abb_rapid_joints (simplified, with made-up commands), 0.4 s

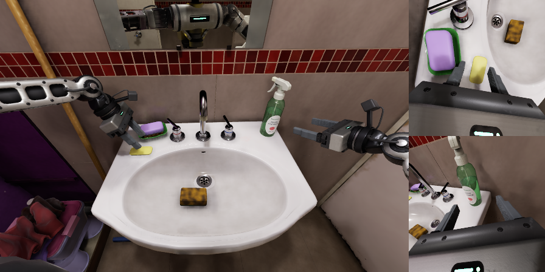R joints 39 41 -35 85 -88 39 -43, 612 -170 949, 63 70 -34, 74 -67 0, 84. L joints 96 74 -111 92 -66 61 -62, 451 360 891, 15 -40 -91, -94 -34 0, 52. Torso joints 398. Base. Head 17 42. Camera 120 25 1278, 71 22 -67, 29 -96 0
T_ROB_R: MoveAbsJ [39.2,40.8,-35.0,84.7,-87.6,38.7,-42.5], v10, fine, tool0;
T_ROB_R: g_MoveTo 84.5;
T_ROB_L: MoveAbsJ [95.9,74.5,-110.6,91.7,-66.2,61.3,-61.7], v10, fine, tool0;
T_ROB_L: g_MoveTo 52.3;
Set_torso [398.0];
Set_base [0.0,0.0,0.0];
Set_head [16.9,41.9];

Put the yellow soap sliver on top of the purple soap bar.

T_ROB_L: MoveAbsJ [95.5,74.6,-110.6,91.7,-65.9,61.3,-62.1], v10, fine, tool0;
Set_base [-0.3,0.1,0.0];
